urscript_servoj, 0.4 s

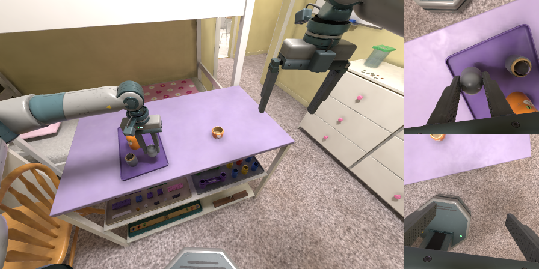R joints 107 46 -77 116 -68 107 -106, 494 -226 1092, 0 0 -100, 0 -100 0, 128. L joints 82 47 -87 118 -96 90 81, 528 224 844, 1 0 -100, -17 99 0, 39. Torso joints 630. Base. Camera 136 2 1356, 69 2 -73, 3 -100 0
servoj([1.8641, 0.8015, -1.3482, 2.0218, -1.1862, 1.8596, -1.8418]) # right
rq_move(0) # right
servoj([1.4396, 0.8252, -1.5182, 2.0681, -1.6789, 1.5706, 1.4088]) # left
rq_move(177) # left
set_torso([0.630])
set_base([0.000, 0.000, 0.0000])

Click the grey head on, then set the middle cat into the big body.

servoj([1.8651, 0.8010, -1.3478, 2.0200, -1.1853, 1.8607, -1.8425]) # right
servoj([1.4661, 0.9715, -1.4875, 2.1014, -1.6266, 1.5937, 2.0536]) # left
rq_move(197) # left
set_base([0.000, 0.000, -0.0003])
